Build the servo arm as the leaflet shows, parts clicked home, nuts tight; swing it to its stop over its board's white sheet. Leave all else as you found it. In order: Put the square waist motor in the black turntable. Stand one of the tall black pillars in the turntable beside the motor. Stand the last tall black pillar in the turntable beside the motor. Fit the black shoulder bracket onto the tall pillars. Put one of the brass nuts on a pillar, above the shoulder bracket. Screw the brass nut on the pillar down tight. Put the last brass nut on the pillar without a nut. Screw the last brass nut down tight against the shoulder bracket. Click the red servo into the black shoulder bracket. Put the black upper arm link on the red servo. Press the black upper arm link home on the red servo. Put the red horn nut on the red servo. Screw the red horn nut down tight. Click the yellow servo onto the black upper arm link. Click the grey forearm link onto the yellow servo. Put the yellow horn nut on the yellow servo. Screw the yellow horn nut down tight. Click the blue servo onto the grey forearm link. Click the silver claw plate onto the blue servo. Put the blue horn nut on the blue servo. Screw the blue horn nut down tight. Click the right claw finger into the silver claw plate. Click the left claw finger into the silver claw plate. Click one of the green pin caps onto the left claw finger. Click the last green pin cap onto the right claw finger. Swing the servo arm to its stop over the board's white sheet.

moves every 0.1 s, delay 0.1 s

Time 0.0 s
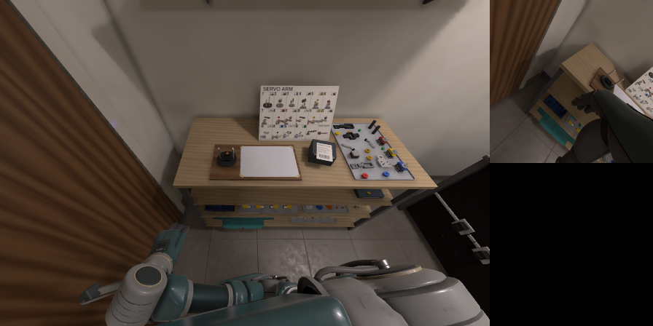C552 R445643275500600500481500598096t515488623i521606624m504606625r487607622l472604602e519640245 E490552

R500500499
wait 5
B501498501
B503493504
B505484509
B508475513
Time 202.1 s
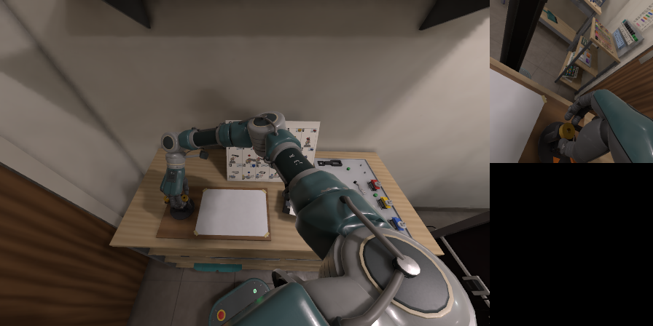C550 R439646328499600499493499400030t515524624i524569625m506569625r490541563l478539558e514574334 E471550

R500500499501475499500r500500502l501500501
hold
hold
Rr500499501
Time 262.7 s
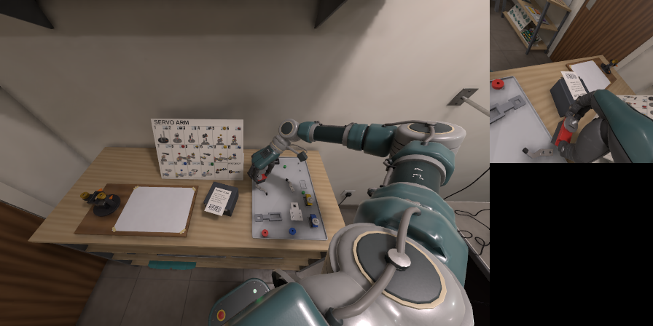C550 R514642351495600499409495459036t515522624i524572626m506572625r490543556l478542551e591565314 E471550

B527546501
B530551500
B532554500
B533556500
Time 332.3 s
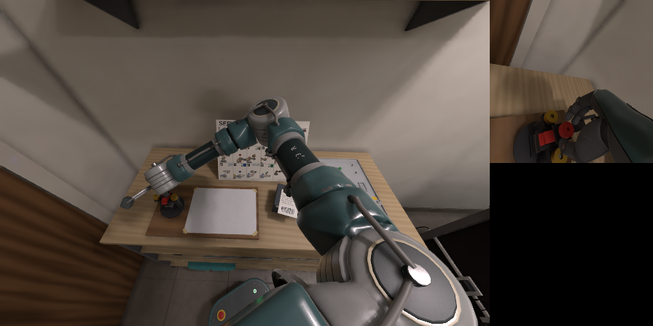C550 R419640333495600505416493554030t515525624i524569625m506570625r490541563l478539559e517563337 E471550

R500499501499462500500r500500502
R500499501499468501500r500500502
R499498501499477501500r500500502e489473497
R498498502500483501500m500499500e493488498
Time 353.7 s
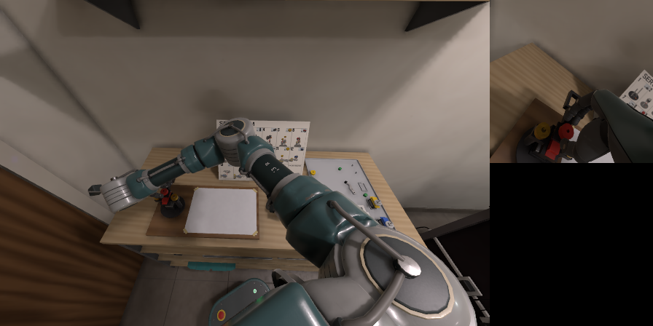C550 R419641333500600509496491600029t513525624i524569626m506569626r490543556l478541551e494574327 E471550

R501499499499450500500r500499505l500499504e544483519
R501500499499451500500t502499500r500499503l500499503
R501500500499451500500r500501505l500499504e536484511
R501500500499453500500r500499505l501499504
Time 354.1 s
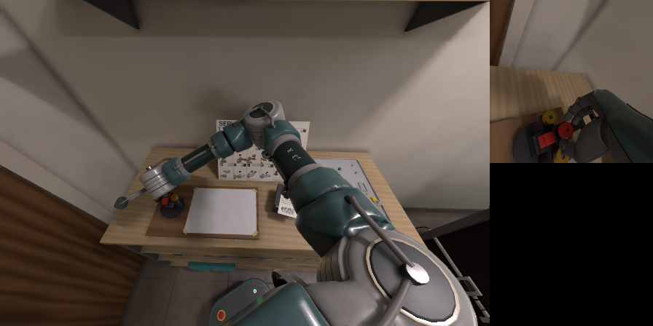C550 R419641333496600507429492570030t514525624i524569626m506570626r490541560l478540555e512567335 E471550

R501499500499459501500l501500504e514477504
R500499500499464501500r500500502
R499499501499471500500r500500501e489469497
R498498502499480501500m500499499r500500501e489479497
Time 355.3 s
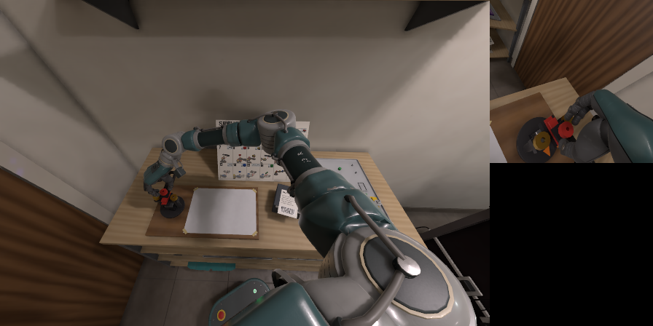C550 R419641334495600498414494450030t515524624i524569626m506569625r490540566l479539560e520574336 E471550

R498500498504451496500
R499499498503463497500e456497484
R500499498502483498500
hold
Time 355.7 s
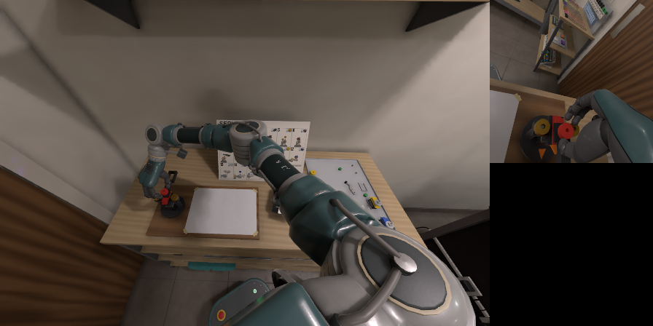C550 R419641333500600499456499410030t515524624i524569626m506569625r490540566l479539560e502577330 E471550

R501500499
hold
R499500498500500500500
R499499498t500503500i500495499m500498500
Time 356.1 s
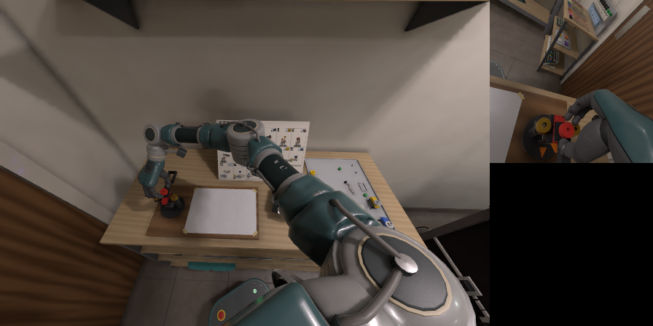C550 R419641333500600500457500410030t515524624i524569626m506569625r490540566l479539560e500576329 E471550

Rt500508500i500494499m500492500
Rt500510500m500491500
Rt500504500i500496500m500496500
R500500499i500499500m500500499
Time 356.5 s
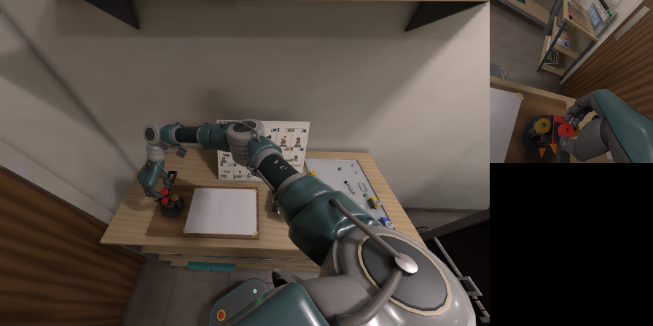C550 R419641333500600500457500410021t515529625i524565625m506564626r490540566l479539560e500576329 E471550

Rt500506498i499497499m500498498r500500498l500500498
R500500499500503500500t501509497i499496499m500496498r500500497
R500500499500513501500l501500497
R500500498499523501500t501509498i499495499m500495499r500500497
R501500499497528502500r500500497l501501497
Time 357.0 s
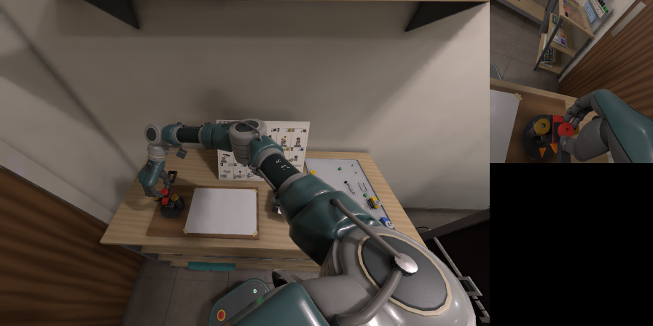C550 R419641334500600500450500414019t515530624i524565625m506564625r490540563l479539558e503577331 E471550

R500501499497528504500e531500509
R500501498498526504500t501510497i499494498m500495498r500500497l500500498
R501501498498525503500t502512497i499493498l500500498
R500501498499523502500t502513496m500494498r500501497l500500498
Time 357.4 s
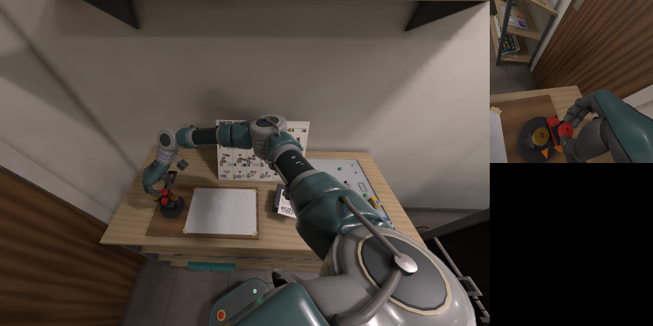C550 R419641334495600497419494441019t515530624i524564625m506563625r490540560l479540555e516576335 E471550

R500501498500521501500l500501498
R500501498500519500500l500501498e507484504
R500501498500519500500r500501498
R500502498500519500500
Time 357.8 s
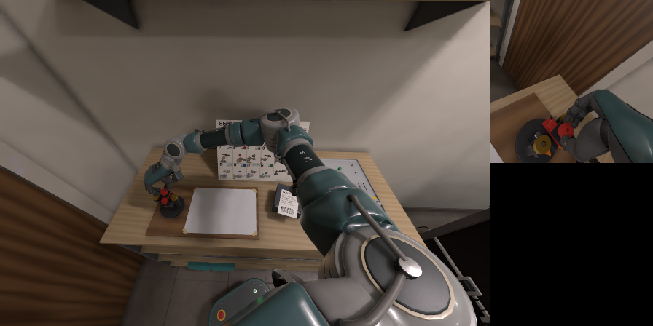C550 R419641334492600498405492470018t514530624i524564625m506563625r490541558l479541552e522571337 E471550

R500502499500519499500
R500502498500518499500t503513497r499502499l500501499
R500502498500518499500
R500502497500519499500
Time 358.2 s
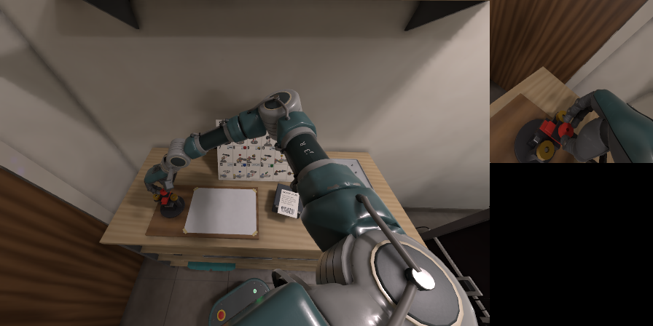C550 R419641334492600500400492498018t514531624i524564625m506563625r490542556l478541551e521561338 E471550

R500502497501520500500
R500502498501521500500
R499502498501522499500
R499502498501523499500e493517497
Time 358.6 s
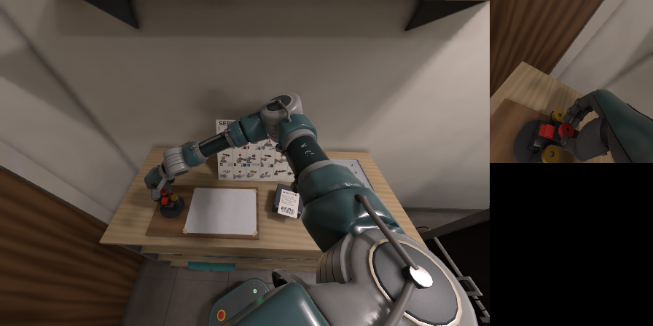C550 R419641334492600503404492527018t514531624i524564625m506563625r490543556l478542551e522565337 E471550

R499502498501525500500
R499501498500527500500e488514496
R499501498500529500500t504513496i498493498
R498502498501532499500
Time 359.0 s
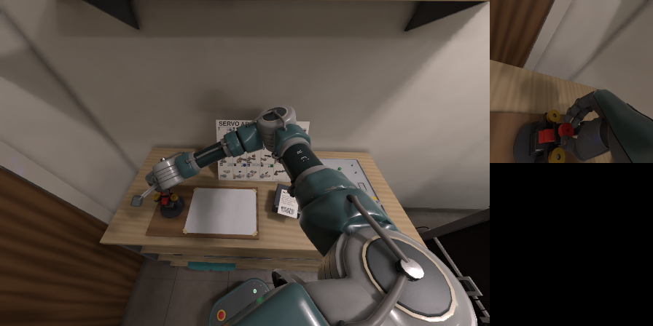C550 R419641334493600505424492565018t514531624i524564625m506563625r490543556l478542551e517573336 E471550

R498501498501534499500e472511491
R498501498501536499500
R498501499500537499500
R498501499500539499500e464513483
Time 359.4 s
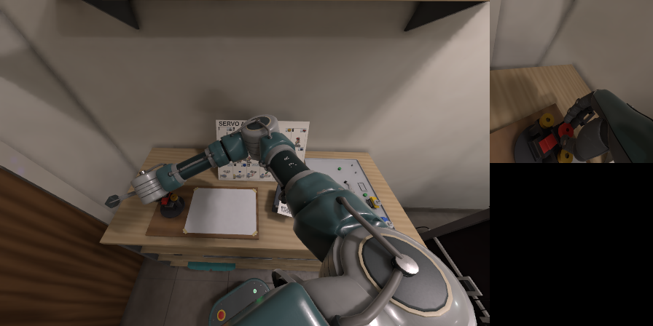C550 R419641334496600508459491591018t515531624i523564625m506563625r490543556l478542551e508577333 E471550

R498501499501540499500
R498501498501539499500
R498501499500538499500e467511477
R498501499500538499500
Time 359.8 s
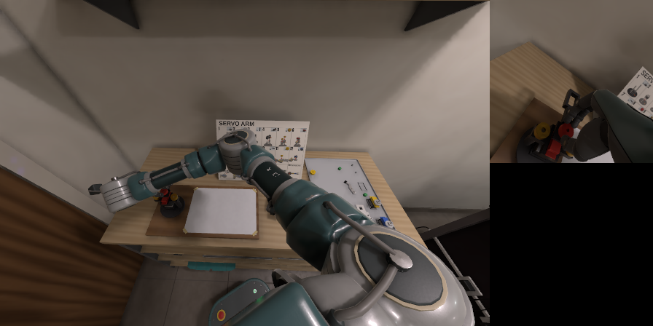C550 R419641334501600509516491598018t514531624i523563625m506563625r490543556l478542551e494583325 E471550

R498501499500539499500e469504475
R499501499500539500500t506513496e469496477
R499501499500535500500e469490479
R499501499500521499500
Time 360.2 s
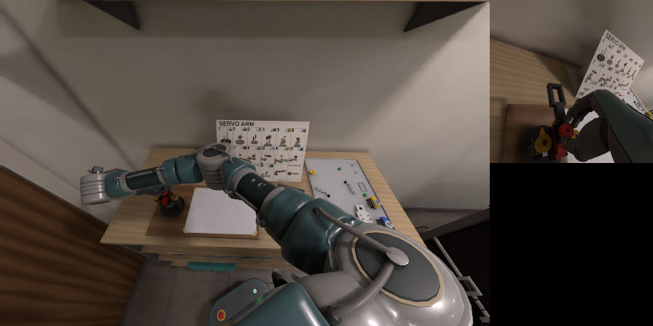C550 R419641334505600506571492570018t514531624i523563625m506564625r490543556l478542551e478583313 E471550

hold
Rt505511497m500493497
hold
R500500499499500501500t503508498i500495499m500495498
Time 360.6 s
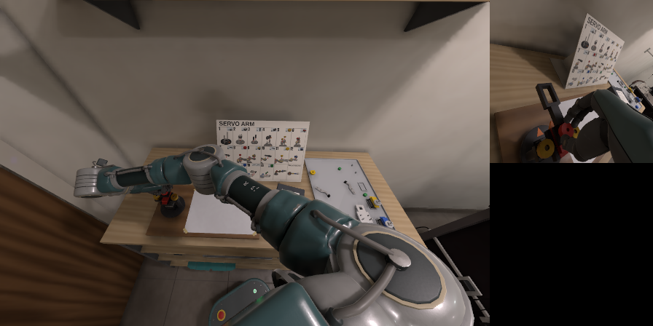C550 R419641334506600506579491561018t515531624i523563625m506564625r490543556l478542551e476582312 E471550

R500499499496499504500t501502500i500499500m500499500
R500498499494496505500t500499500i500501500m500501500
R500498499496489504500i499501500m500501500e513495513
R500498499498479501500t500498500i500502500m500502500
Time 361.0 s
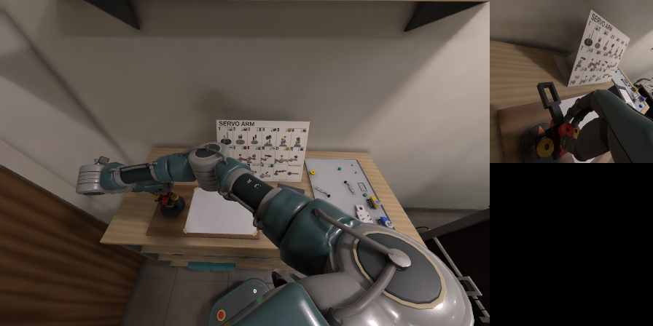C550 R419641333502600502578498563019t515531624i524565625m506565625r490543556l478542551e479582315 E471550

R501498498499465499500t500497500i500502500m500502500
R501498498500454499500t500496500i500503500m500503500e530488525
R502498499500449500500m500503500
R502499499500449500500r500499502l500499501
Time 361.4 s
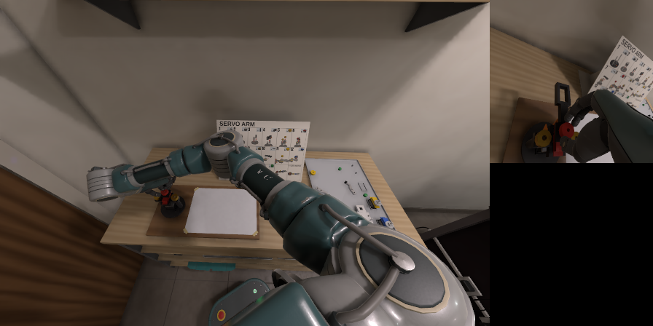C550 R419640333500600501539499592025t515528624i523567625m506567625r490543556l478542551e489578323 E471550

R501500498500450500500t500498500i500501500r501496504l501497503e538485521
R501500498500452499500r500499505l500499504
R501500499499454499500m501500500r500499503l501498505
R500500500499456500500r500500506l501499506e534488512
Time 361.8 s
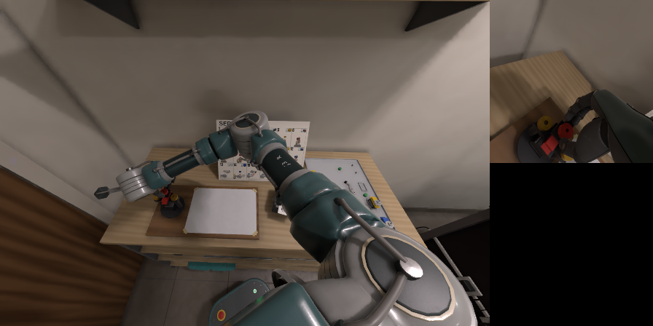C550 R419640333501600501465499594029t515525624i523569625m506570625r490540559l478540553e505572332 E471550

R500499500499459501500l501499504
R500499500500462501500r500500504
R500500500500465500500r500500502l500500501
R500499500499467500500l500500501e509484503
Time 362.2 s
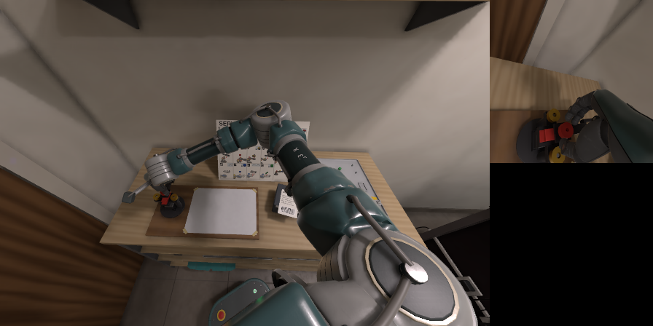C550 R419640333500600501416500555030t515525624i523569625m507570625r490540565l479539559e517567336 E471550

R499499500499469500500
R499499501500471500500
R499500501500472501500
R499500500500473501500
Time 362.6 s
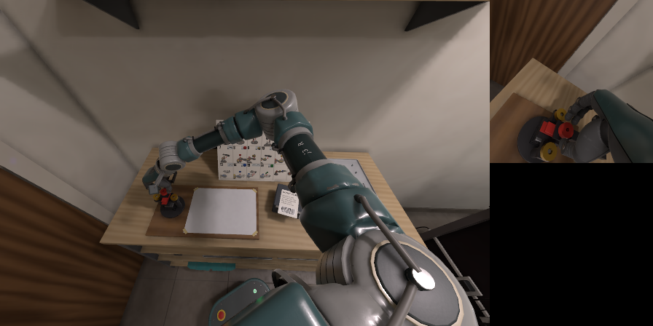C550 R419640333501600501400501504030t515525624i523569625m507570625r490540566l479539559e519562337 E471550

R500501499500472500500
R500501499500470500500
R499501498500469500500
R499502498500471500500
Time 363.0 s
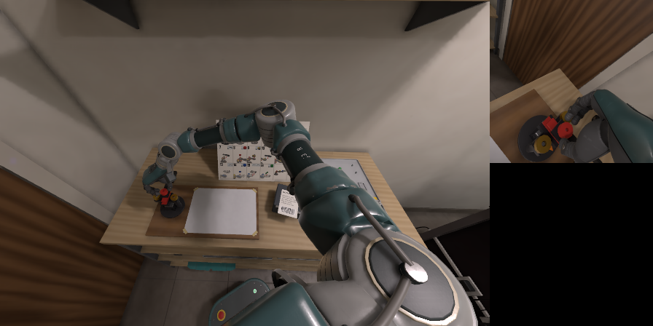C550 R419641334500600501406500467030t515525624i523569625m507570625r490540566l479539559e518569336 E471550

R499504498500482500500
R500505498
R500503499
R500501499
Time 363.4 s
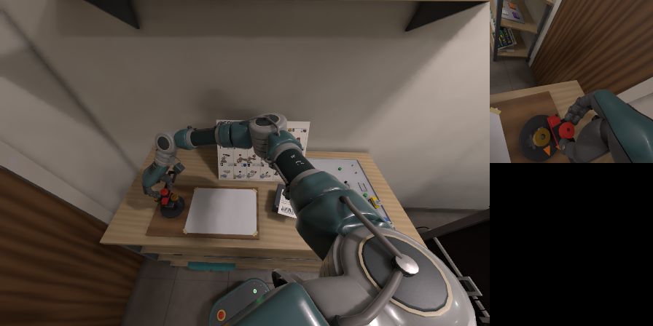C550 R419642333500600500418500443030t515525624i523569625m507570625r490540566l479539559e515576334 E471550

hold
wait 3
R501499498
hold
hold
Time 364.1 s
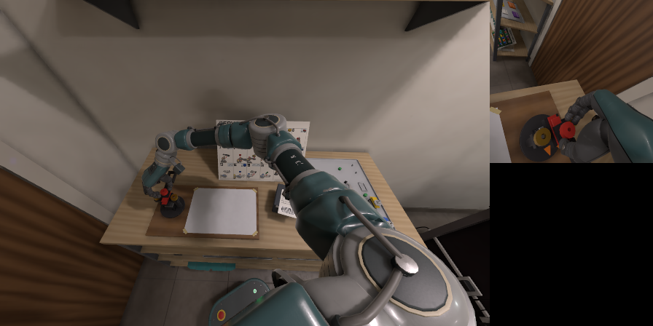C550 R419642333500600500418500443030t515525624i523569625m507570625r490540566l479539559e515575334 E471550

hold
Rt500501501i501497500m500497500
Rt500507501i501492500m500491500
Rt500511501i500488500m500488500
Rt501504499i499498499m500498499
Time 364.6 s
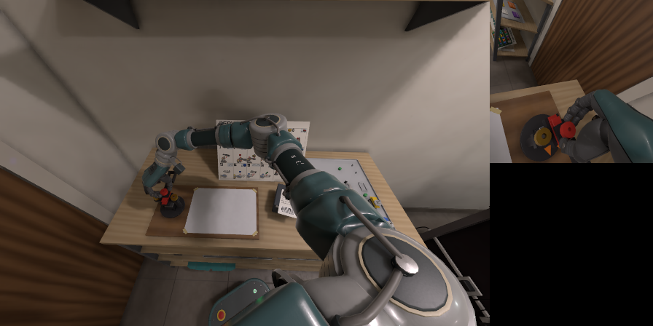C550 R419642333500600500418500443022t515528625i524565626m507565626r490540566l479539559e515575334 E471550

Rt502513496i498495498m499496497r500500499l500500499
Rt503526489i498490495m499490494r500500497l501500497
R500499499500501500500t504532486i498484494m499485493
R500499498500509500500t504530487r500500497
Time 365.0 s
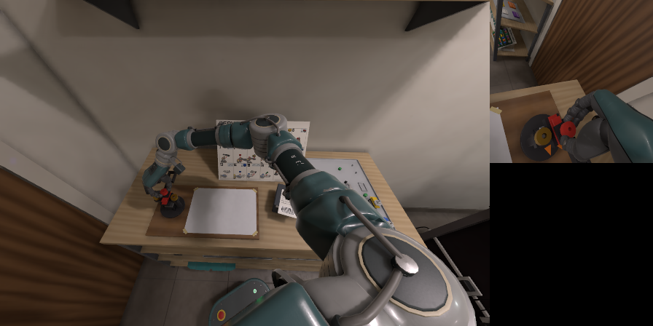C550 R419643333500600500418500443018t514531624i524564625m506564625r490540564l479539558e515576334 E471550

R499499498500518500500t504530487i497482494m499484493r500500497l501500497e508489504
R500499498500521500500
R500499499501521500500r500500497
R500499499501521500500r500500497l500500498
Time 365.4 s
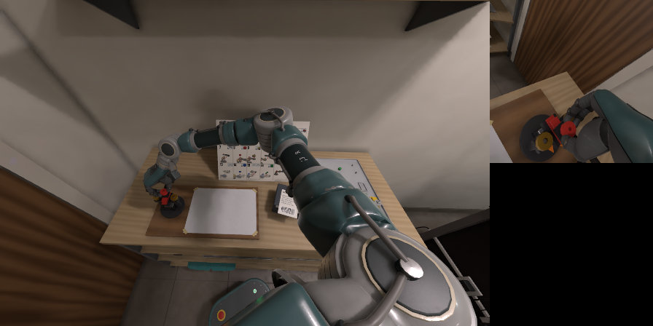C550 R419643333500600500406500466017t514531624i524564625m505563625r490540561l480539555e518572336 E471550

R500499499500522500500
R500499499500522500500
R500499499500522500500t508531487r499501498l500501499
R500500499500522500500
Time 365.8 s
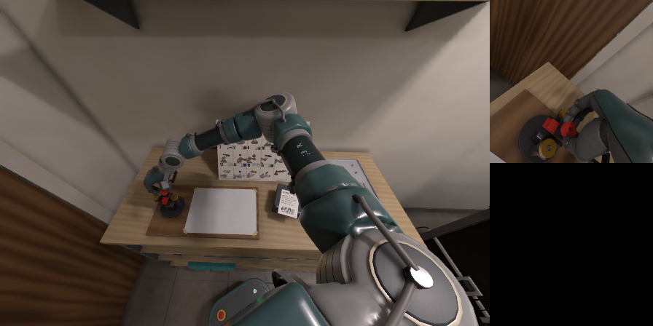C550 R419643334500600501400500497017t511531624i524562625m506564625r491540558l479539553e519564337 E471550

R500500500500521500500e495494501
R500499500500513500500t511531487r500501499l500501499
R500499500500505499500
hold
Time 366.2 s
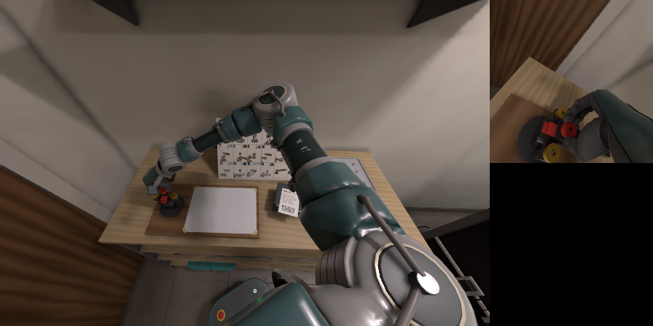C550 R419640334500600500402499520017t509532623i524562625m506564625r490541557l478540552e518558337 E471550

Rt513531487m500483492r500502499l500501499
Rt510524492i497488496m500487495r500501499
R501499500500500500500t504508498i499496499m500495499r499500500l500501500
R501498499500498500500t499500500i500501500m499500500r500499501l500499501
R501498500500491499500t500499500i500501500m499501500
